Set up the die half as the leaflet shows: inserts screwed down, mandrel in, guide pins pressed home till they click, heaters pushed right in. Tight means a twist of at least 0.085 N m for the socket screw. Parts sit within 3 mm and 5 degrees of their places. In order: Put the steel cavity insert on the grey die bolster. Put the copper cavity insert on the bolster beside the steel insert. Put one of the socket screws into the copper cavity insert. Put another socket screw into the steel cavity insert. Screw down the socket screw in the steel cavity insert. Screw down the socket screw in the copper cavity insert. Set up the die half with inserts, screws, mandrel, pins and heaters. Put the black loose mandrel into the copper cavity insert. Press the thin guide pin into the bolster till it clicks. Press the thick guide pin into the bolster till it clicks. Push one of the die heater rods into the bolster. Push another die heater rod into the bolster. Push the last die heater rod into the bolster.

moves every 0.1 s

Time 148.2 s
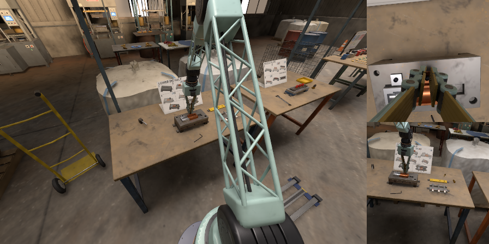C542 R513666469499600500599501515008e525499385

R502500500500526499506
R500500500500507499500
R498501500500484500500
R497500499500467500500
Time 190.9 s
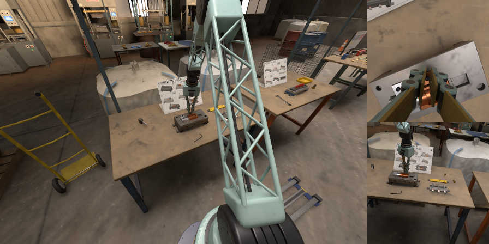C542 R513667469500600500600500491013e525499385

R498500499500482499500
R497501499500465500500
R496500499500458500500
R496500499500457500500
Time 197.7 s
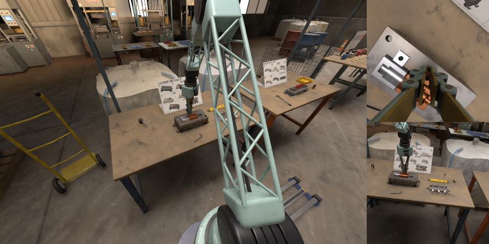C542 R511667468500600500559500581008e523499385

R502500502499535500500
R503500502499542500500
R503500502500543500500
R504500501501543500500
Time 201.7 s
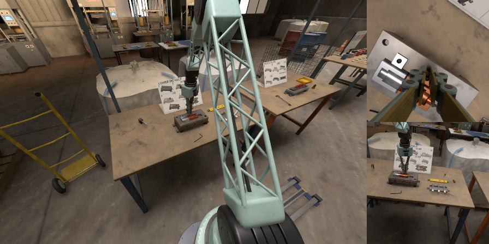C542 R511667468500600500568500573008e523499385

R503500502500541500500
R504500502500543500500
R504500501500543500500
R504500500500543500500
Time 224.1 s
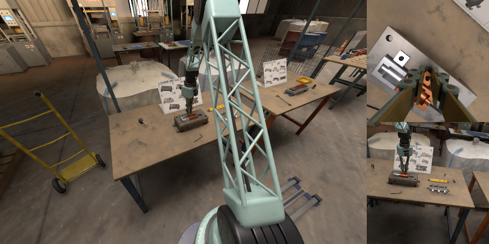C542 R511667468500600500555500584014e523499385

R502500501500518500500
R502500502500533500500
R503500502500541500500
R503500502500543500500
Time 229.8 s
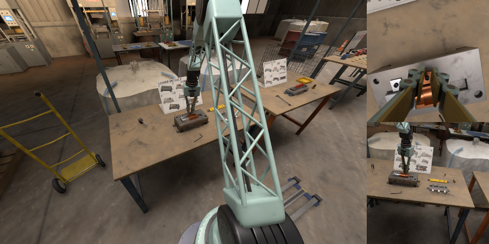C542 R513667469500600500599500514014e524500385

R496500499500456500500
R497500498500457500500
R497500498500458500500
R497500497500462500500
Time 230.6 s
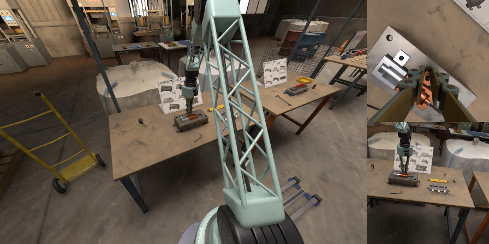C542 R511667468500600500554500584014e523499385

R500500500500501500486
hold
hold
hold
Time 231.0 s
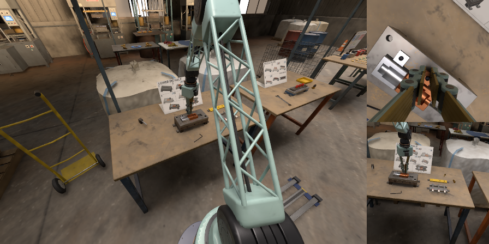C542 R511667468500600500555500584009e523499385

hold
hold
R500500500500503500500
R501500501500515500500
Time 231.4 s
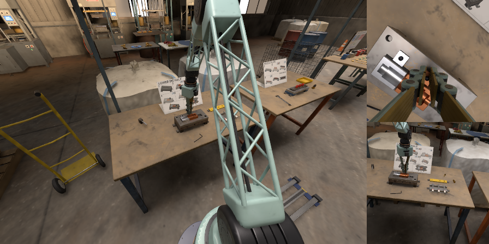C542 R511667468500600500556500583008e523499385

R502500502500528500500
R502500502500534500500
R503500501500535500500
R503500501501534500500
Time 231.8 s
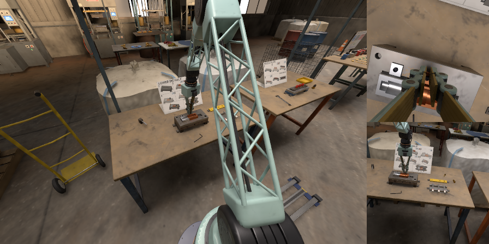C542 R512667469500600500586501550008e524500385

R503501501500531500510
R501501500500520499506
R500501500500505499500
R498500499500486500500
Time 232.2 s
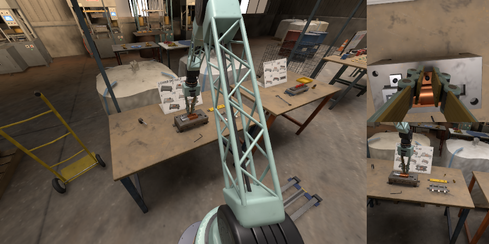C542 R513667469500600500597500523017e524500386

R498500500500472500500
R497500499500465500500
R497500498501464500500
R498500498501465500500
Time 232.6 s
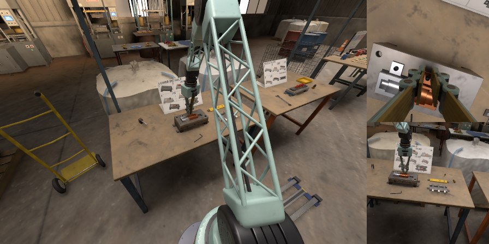C542 R511668468500600500577500564014e523500385

R498499498500469500500
R499500499500481500500
hold
hold
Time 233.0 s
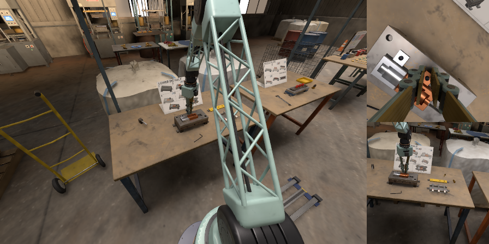C542 R511667468500600501554500584014e523499385

R500500500499501500486
hold
R500500500500503500500
R501500501500518500500
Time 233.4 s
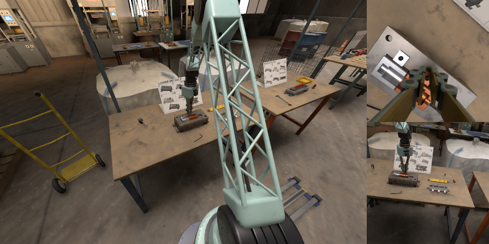C542 R511667468500600500556500583009e523499385

R502500502500533500500
R503500502500541500500
R503500502501543500500
R504500501501543500500
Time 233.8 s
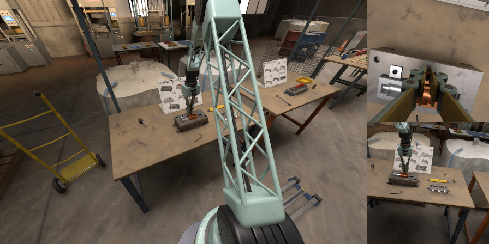C542 R512667469500600500591500542008e524500385

R504500501500544500500
R504501500500539500510
R502501500500523499505
R500500500500503499500
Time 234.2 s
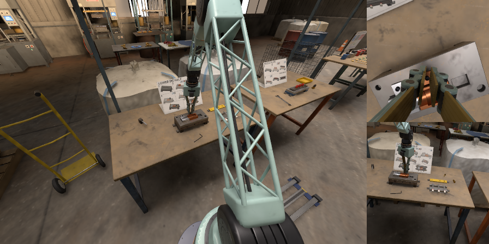C542 R513667469499600500600501492014e525500386

R498500500500481499500
R497500499500465500500
R496500499500457500500
R496500499500457500500
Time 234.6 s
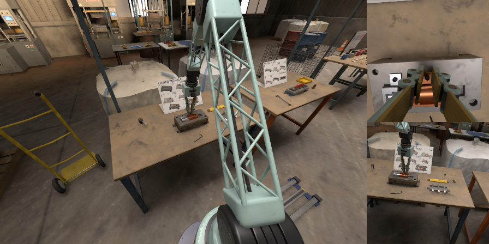C542 R512667469500600500594500533014e524500385

R496500498500457500500
R497500498500457500500
R498500498501464500500
R499500499500480500500
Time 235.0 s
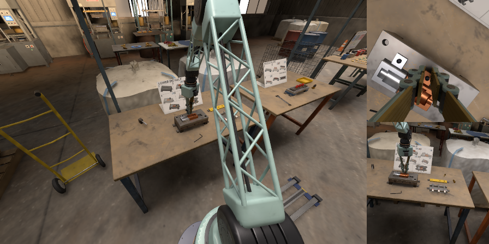C542 R511667468500600500559500581014e523499385

R500500499500494500500
hold
hold
R500500500500501500486
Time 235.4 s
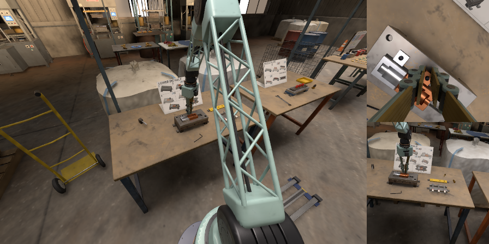C542 R511667468500600500555500584014e523499385

hold
hold
hold
hold
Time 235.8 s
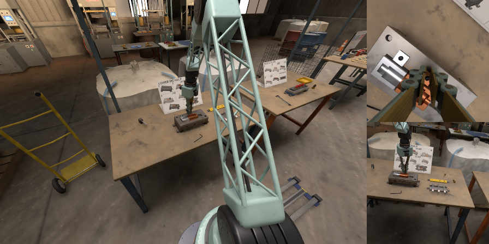C542 R511667468500600500555500583009e523499385

hold
R500500500500505500500
R501500501500518500500
R502500502500530500500
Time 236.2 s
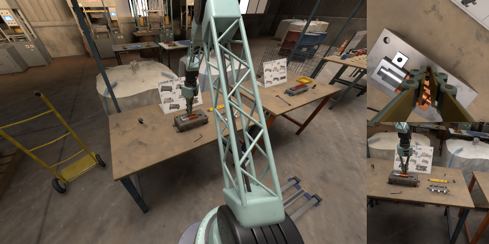C542 R511667468500600500564500577008e523499385

R502500502500534500500
R503500502500535500500
R503500501501534500500
R502500501500529500510
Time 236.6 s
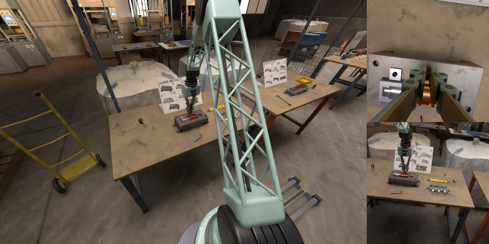C542 R512667469500600500593501537008e524500385

R501500500500517500506
R500500500500501500500
R498500499501483499500
R497500499501470499500
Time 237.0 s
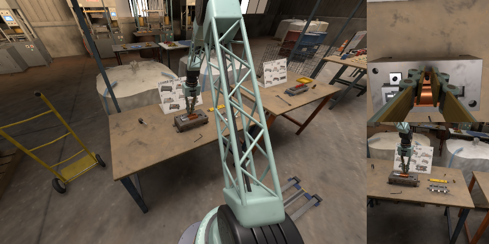C542 R512667469500600500595500533014e524500385

R497500499500465500500
R498500498500465500500
R498501498500465500500
R498500497500471500500
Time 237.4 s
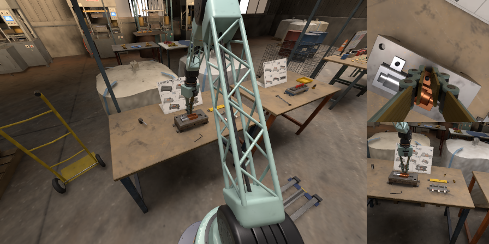C542 R511667468500600500566500575014e523499385

R499500499500484500500
hold
R500500500
hold
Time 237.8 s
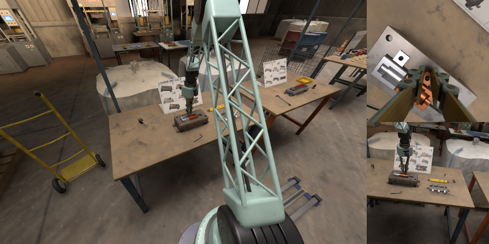C542 R511667468500600500555500584014e523499385

R500500500500500500486
hold
R500500500500507500500
R501500501500523500500
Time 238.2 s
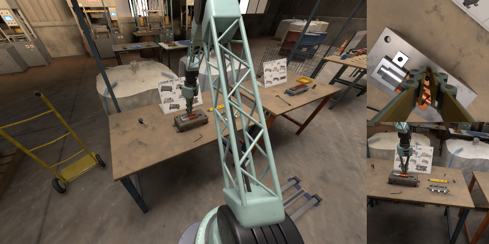C542 R511667468500600500561500579009e523499385

R503500502500537500500
R503500502500542500500
R504500502500543500500
R504500501500544500500
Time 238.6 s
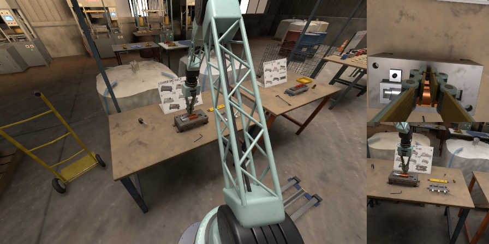C542 R512667469500600500595500531008e524500386

R504500500500544500500
R503500500500534500510
R501500500500518499505
R499500501501496499500
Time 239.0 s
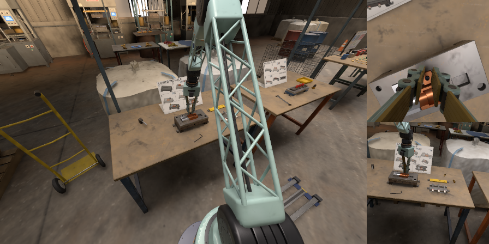C542 R513667469499600500600501492018e525500386

R497500500501475499500
R497500499500461500500
R496500499500457500500
R497500499500457500500
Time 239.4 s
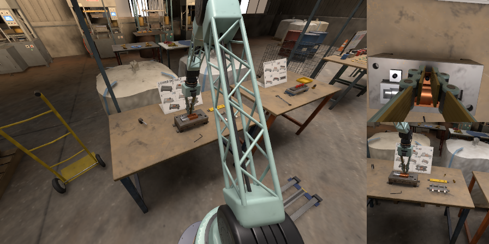C542 R512667469500600500589500545014e524500385

R497500498500457500500
R497500497500458500500
R498500497500469500500
R499500499500485500500
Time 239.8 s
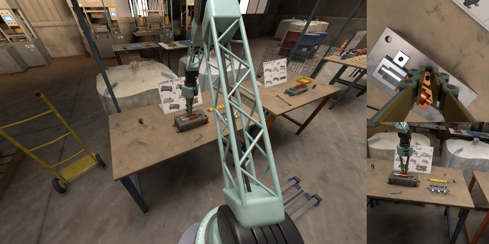C542 R511667468500600500555500583014e523499385

hold
hold
R500500500500501500486
R500500500
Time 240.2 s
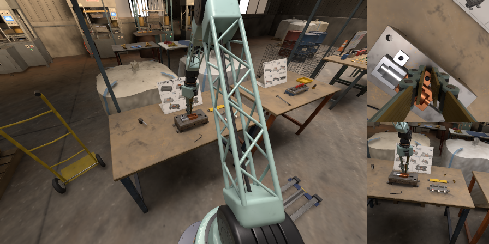C542 R511667468500600500555500584014e523499385

hold
hold
hold
hold
hold
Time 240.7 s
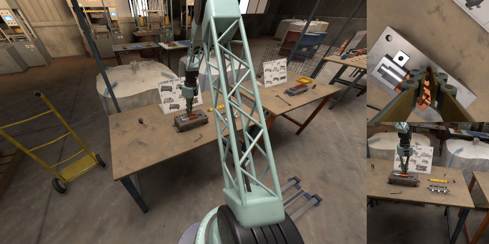C542 R511668468500600500555500584008e523500385

R501499500500509500500
R502499501500523500500
R502499502500532500500
R502500502500535500500
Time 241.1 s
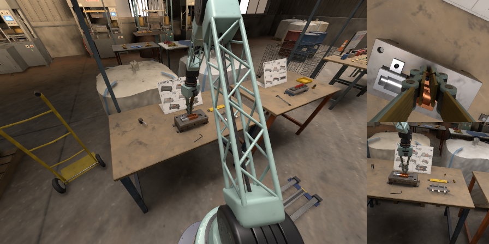C542 R511667468499600500579501561008e524500385

R503500501500535500500
R503500501500534499510
R502500500500526499506
R501500500500513500500
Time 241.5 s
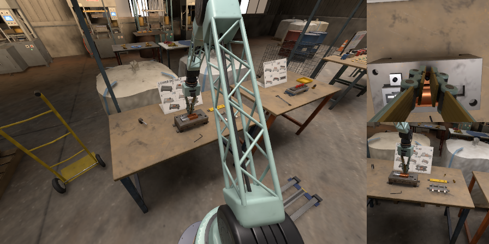C542 R513667469500600500597500523014e524500386

R500500500501495500500
R498500500501478500500
R496500499500468500500
R497500498500465500500
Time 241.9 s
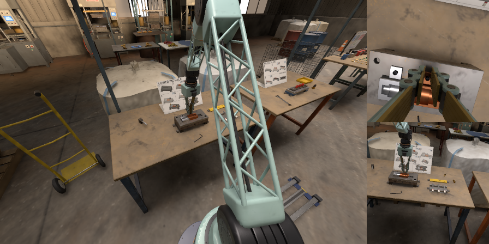C542 R512667469500600500585500553014e524500385

R498500498500465500500
R498500497500465500500
R498500498500474500500
R499501499500488500500
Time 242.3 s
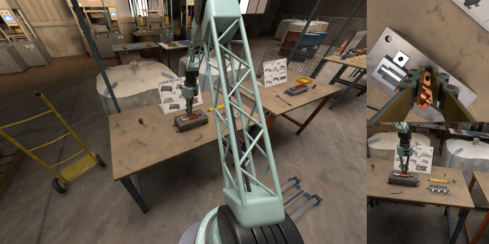C542 R511667468500600500555500583014e523499385

hold
hold
R500500500500500500486
R500500500500503500500
R501500501500518500500
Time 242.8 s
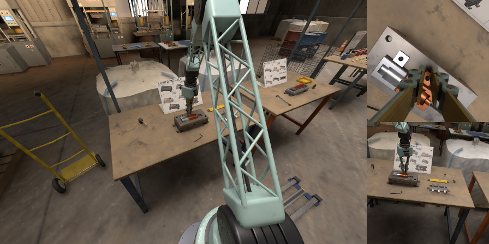C542 R511667468500600500558500581010e523499385

R503500503500533500500
R503500502500541500500
R503500502500543500500
R504500501500543500500
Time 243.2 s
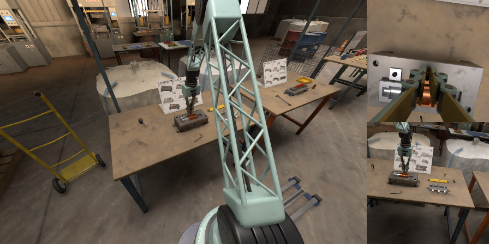C542 R512667469500600500594500535008e524500385

R504500501500544500500
R504500500500539499510
R502500500500523499505
R500500500500503499500
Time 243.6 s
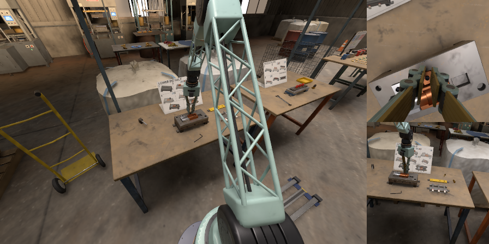C542 R513667469500600500600500492018e525500386

R498500500501480500500
R496500500501464500500
R496500499500458500500
R496500499500457500500
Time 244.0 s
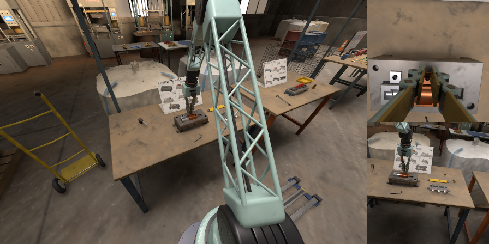C542 R512667469500600500591500541014e524500385

R497500498500457500500
R497500497500458500500
R498500497500464500500
R499500499500480500500
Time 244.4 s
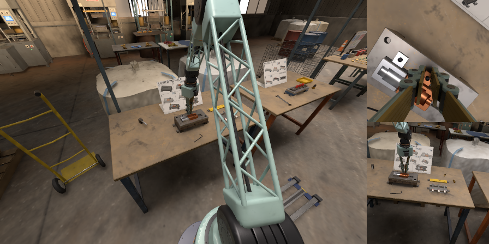C542 R511667468500600500556500583014e523499385

R500499500500494500500
hold
hold
R500500500500501500486
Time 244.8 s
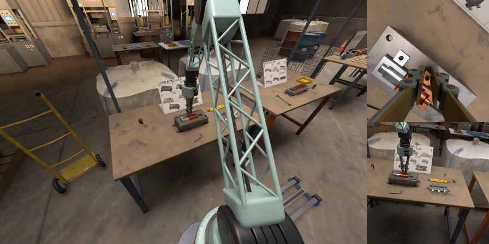C542 R511667468500600500555500584014e523499385

hold
hold
hold
hold
hold
